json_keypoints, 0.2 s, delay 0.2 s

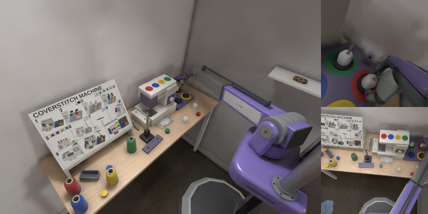R 782 -408 77, 1 0 -100, 100 4 1, 46, tips 15 17 122, 24 78 123, 6 78 123, -8 31 78, -18 32 70. Base. Camera 203 705 921, 41 -63 -66, -79 -61 8
{"arm": {"points": [781.7, -408.0, 197.0, 749.2, -409.3, 76.8, 815.5, -406.8, 77.2], "thumb": [15.2, 16.5, 121.8], "index": [23.8, 77.8, 123.0], "middle": [6.3, 77.9, 122.7], "ring": [-8.4, 31.5, 78.2], "little": [-17.9, 32.5, 69.8]}, "base": [0.0, 0.0, 0.000]}

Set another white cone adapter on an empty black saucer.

{"arm": {"points": [770.1, -388.8, 244.3, 734.8, -390.5, 124.4, 804.6, -387.3, 124.2], "thumb": [15.2, 14.6, 121.8], "index": [23.8, 78.9, 123.0], "middle": [6.3, 79.9, 122.7], "ring": [-8.2, 31.6, 77.4], "little": [-17.9, 32.3, 70.5]}, "base": [0.0, 0.1, 0.000]}
